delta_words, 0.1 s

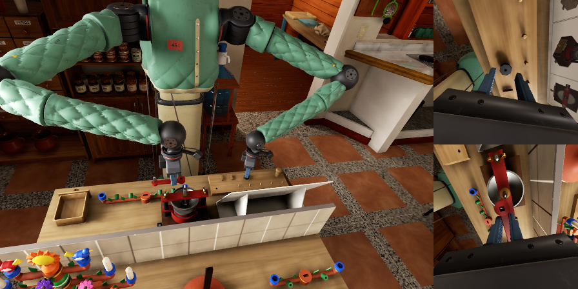R -97 697 605, 0 100 0, 20 0 -98, 15. L 235 906 863, 0 100 0, -26 0 -97, 42. Base. Camera 975, 6 65 76, 100 -9 0

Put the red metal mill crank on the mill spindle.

R down 4 away 1 tipaway 0 close 8 L right 0 B500500500
